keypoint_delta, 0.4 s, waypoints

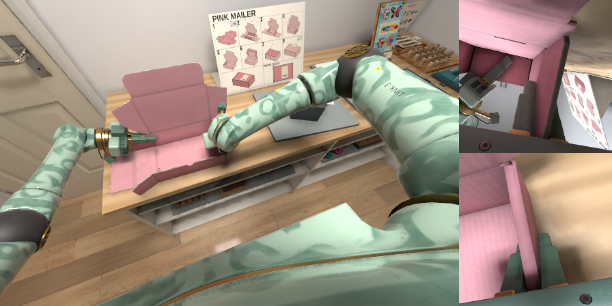R -40 500 379, -16 84 52, 96 0 29, 10. L -269 474 371, 90 34 28, -30 0 95, 2. Base. Camera 524, 0 84 55, 100 0 0

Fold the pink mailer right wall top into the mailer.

R500499502503500500494501498 L499502502502499494499499503 B500500500
